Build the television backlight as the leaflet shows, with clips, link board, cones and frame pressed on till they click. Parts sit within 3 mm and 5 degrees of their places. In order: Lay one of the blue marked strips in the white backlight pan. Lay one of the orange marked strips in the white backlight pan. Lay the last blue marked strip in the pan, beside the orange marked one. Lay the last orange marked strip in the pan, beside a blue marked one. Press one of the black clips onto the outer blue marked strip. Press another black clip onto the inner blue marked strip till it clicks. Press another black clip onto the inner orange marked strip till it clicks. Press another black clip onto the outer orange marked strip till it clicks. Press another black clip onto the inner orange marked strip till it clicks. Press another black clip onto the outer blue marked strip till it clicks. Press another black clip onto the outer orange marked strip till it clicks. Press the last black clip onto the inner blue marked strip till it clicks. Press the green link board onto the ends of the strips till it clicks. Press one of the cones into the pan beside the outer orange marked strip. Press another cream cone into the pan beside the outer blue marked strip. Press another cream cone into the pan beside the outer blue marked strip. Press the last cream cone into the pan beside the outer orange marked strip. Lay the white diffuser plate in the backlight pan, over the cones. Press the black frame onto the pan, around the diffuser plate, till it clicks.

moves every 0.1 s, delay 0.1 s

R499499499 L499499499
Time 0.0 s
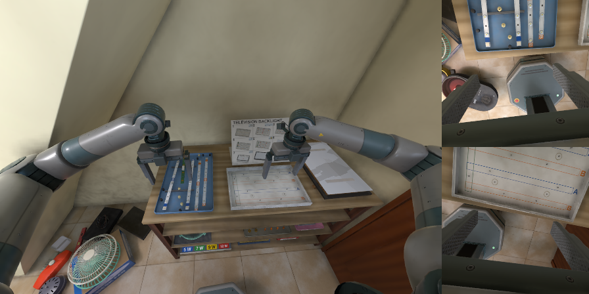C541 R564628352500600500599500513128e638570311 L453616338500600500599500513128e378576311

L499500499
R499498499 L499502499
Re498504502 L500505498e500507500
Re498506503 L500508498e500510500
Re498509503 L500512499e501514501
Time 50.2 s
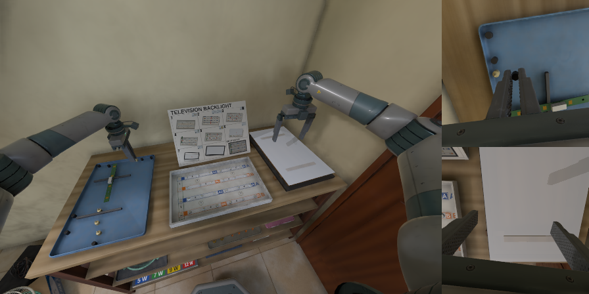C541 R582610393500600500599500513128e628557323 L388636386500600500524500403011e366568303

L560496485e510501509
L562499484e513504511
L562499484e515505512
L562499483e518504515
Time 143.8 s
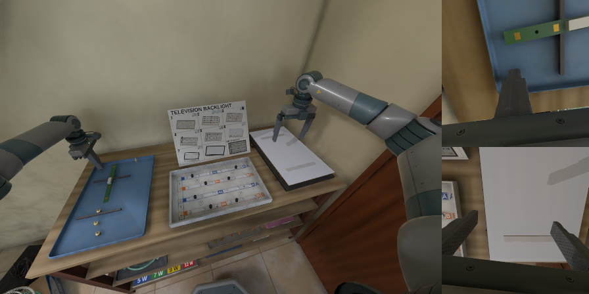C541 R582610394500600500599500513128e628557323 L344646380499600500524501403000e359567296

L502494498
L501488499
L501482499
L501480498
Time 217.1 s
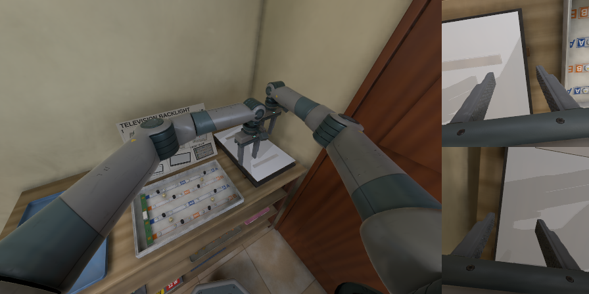C541 R564629425500600500414500449072e590564343 L530629380504600502414505449072e456561331

R499505497498500504500 L476508551503501497500e514501498
R499510496496501507500 L478508547
R499514495496501507500 L483510534502500498500
R500516496497500504500 L489512521
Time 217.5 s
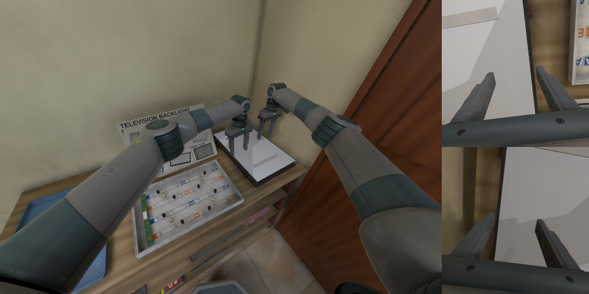C541 R564631425495600497414494450072e589565343 L523632396507600503414508450072e459562331

R500516496 L494515509
R499515497 L497514503
R499510498 L499510499
hold
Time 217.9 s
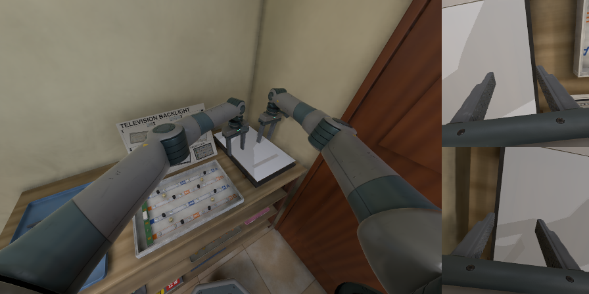C541 R564638424492600495414491450072e587568343 L521638400508600504414509450072e464565329

R500500498 L499500498501500500500
L499500498
hold
R499500498500500500478 L499500498500500500478
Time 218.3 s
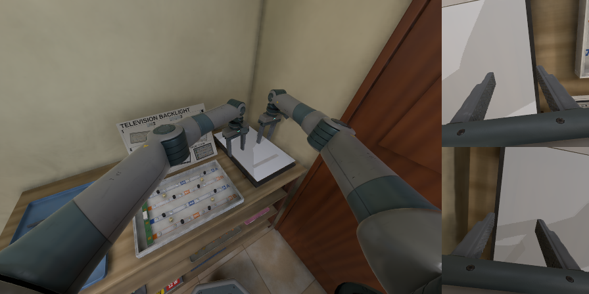C541 R564638425492600495414491450072e587569344 L522638400508600505414509450071e463565330

hold
hold
hold
hold
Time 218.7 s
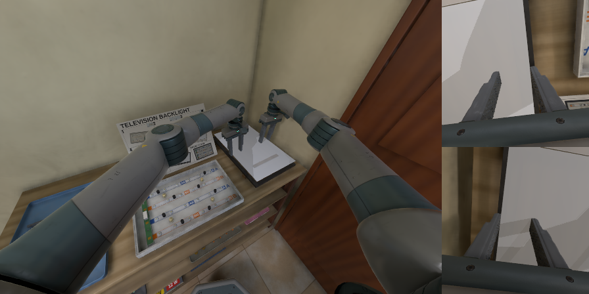C541 R566638425492600496414491451051e586568344 L521638400508600505414509450051e462565330

hold
R496490493 L504490495
R499480489 L507480490500499500500
R506476479 L516476479
R513478468500497501500 L523478466500498499500
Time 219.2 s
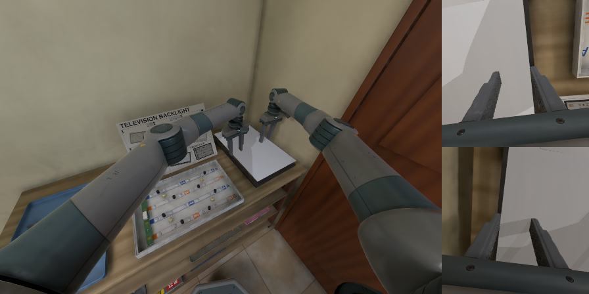C541 R566636424493600495414491451051e589568342 L521636399508600504414509450051e461564330

R517484460500495501500 L529484456500496499500e492495502
R515488459500493501500 L529487453500494499500e494495502
R508490462499489501500 L526489451500490500500
R499491466499486501500 L522490450500486499500
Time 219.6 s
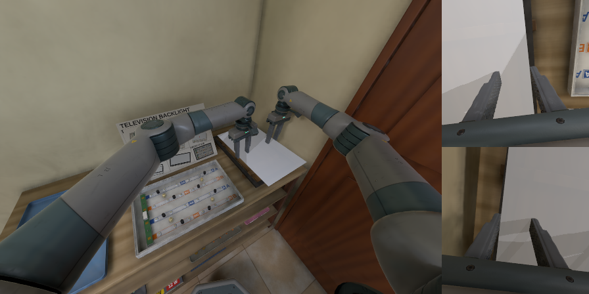C541 R573630413493600496416492447051e607568335 L529630386507600505416509446051e455562332

R489491472499483501500 L515491454500484499500
R481492478499482501500 L509492459500483499500
R474493483499481501500 L504492466499482499500
R469494487499481501500 L501493470499482499500
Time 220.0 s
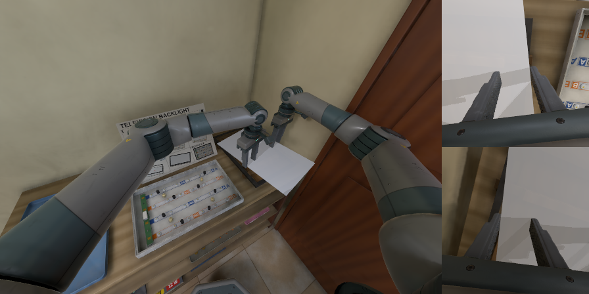C541 R571628404494600495428492431051e614568331 L534628368505600507429509430051e450561332

R466495488498481501500 L498494473500482499500e493498501
R463495487498481501500 L496494474500482499500
R460495485499482501500 L493494474500482499500
R458495483499482501500 L491494474500482499500
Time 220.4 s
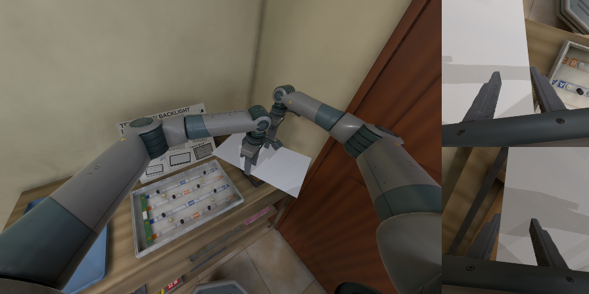C541 R561626401496600493446492416051e609568334 L533626358504600507446508416051e447560333

R455495479499481501500 L489494473501482499500
R453495476499481501500 L487495471501482499500
R452496471498482500500 L485495468501483499500
R452496466498484500500 L483495466501484499500
